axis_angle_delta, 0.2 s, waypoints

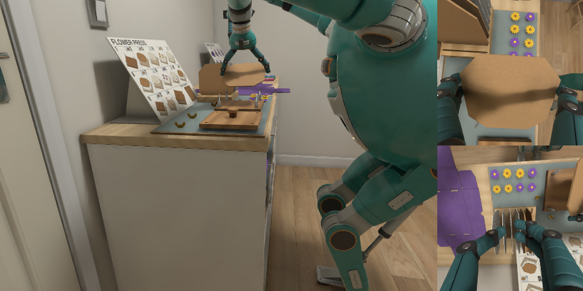R 504 -260 1037, -1 0 -100, -1 100 0, 13, tips 0 -15 145, 12 14 147, -12 14 147. L 437 -76 940, -1 -41 -91, -100 -1 1, 126, tips 0 83 141, 12 -83 141, -12 -83 141. Base. Camera 294 923 1016, 23 -91 -34, -97 -23 -4

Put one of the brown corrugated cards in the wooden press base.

right position: 3.9 -3.3 -1.9; rotation: -0.31 -0.95 0.02 0.4; gripper: 1.3; thumb: 0.0 0.0 0.0; index: 0.0 0.0 0.0; middle: 0.0 0.0 0.0
left position: 0.8 1.4 -2.5; rotation: 1.00 -0.01 0.00 14.2; thumb: 0.0 -0.5 0.2; index: 0.0 0.4 0.2; middle: 0.0 0.3 0.2
base: 0.0 0.0 0.0
